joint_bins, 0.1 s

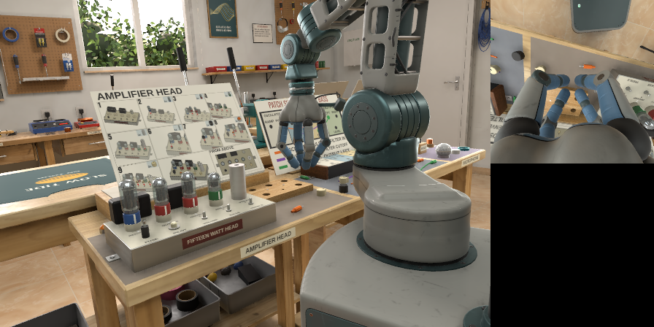R joints 61 -35 -14 135 -1 59 -66, 353 -246 115, 0 1 -100, 76 65 1, 21, tips 0 -20 158, 19 0 158, 0 20 158, -19 0 158. Torso joints 558. Base. Camera -31 525 306, 57 -79 -22, -82 -58 -7

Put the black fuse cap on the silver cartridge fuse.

137 132 137 123 127 124 112 33 128 128 128 128 128 128 128 128 128 128 128 128 128 128 128 128
